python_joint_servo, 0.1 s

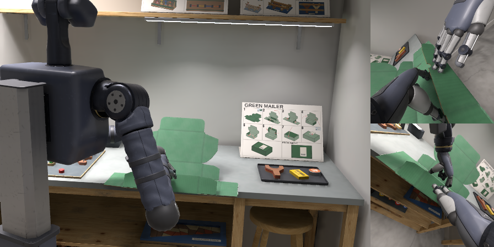R joints -10 27 -23 128 9 -67 19, 392 -147 874, 6 3 -100, 95 30 7, 30, tips 55 104 74, 27 143 97, 4 155 100, -18 145 97, -40 123 85. L joints 46 12 -65 75 59 -54 -24, 529 -75 865, 2 -3 -100, -31 95 -3, 96, tips 15 10 124, 23 -104 125, 6 -103 125, -10 -40 66, -21 -39 60. Torso joints 787. Base. Camera -881 -865 1504, 88 42 -23, 44 -90 3
right.servo_j([-0.175, 0.468, -0.399, 2.238, 0.154, -1.177, 0.323])
right.gripper.move(0.030)
right.move_thumb(0.055, 0.104, 0.074)
right.move_index(0.027, 0.143, 0.097)
right.move_middle(0.004, 0.155, 0.100)
right.move_ring(-0.018, 0.145, 0.097)
right.move_little(-0.040, 0.123, 0.085)
left.servo_j([0.811, 0.201, -1.130, 1.306, 1.037, -0.934, -0.410])
left.gripper.move(0.096)
left.move_thumb(0.015, 0.010, 0.124)
left.move_index(0.023, -0.104, 0.125)
left.move_middle(0.006, -0.103, 0.125)
left.move_ring(-0.010, -0.040, 0.066)
left.move_little(-0.021, -0.039, 0.060)
torso.move(0.787)
base.move(0.000, 0.000, 0.000)

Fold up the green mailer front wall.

right.servo_j([-0.166, 0.497, -0.375, 2.273, 0.211, -1.249, 0.321])
right.move_middle(0.005, 0.156, 0.098)
right.move_little(-0.039, 0.123, 0.085)
left.servo_j([0.809, 0.185, -1.141, 1.265, 1.040, -0.941, -0.419])
left.move_thumb(0.017, 0.006, 0.125)
left.move_index(0.024, -0.105, 0.125)
left.move_middle(0.006, -0.108, 0.126)
